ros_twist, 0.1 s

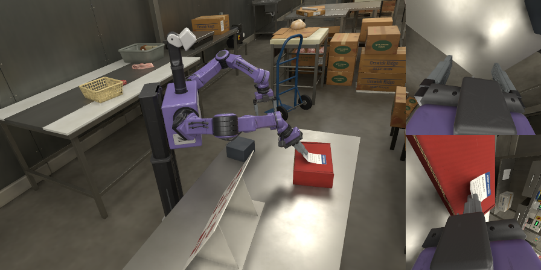R 603 -294 111, 61 -21 -77, 73 -25 64, 0. L 504 79 162, 10 0 -99, -99 -4 -10, 94. Base. Camera 199 -1401 883, -4 87 -49, 99 -2 -12

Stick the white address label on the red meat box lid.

right_twist: {linear: {x: 0.000, y: 0.000, z: 0.000}, angular: {x: 0.00, y: 0.00, z: 0.00}}
right_gripper: {position: 0.000}
left_twist: {linear: {x: 0.000, y: 0.000, z: 0.000}, angular: {x: 0.00, y: 0.00, z: 0.00}}
left_gripper: {position: 0.094}
cmd_vel: {linear: {x: 0.000, y: 0.000}, angular: {z: 0.00}}
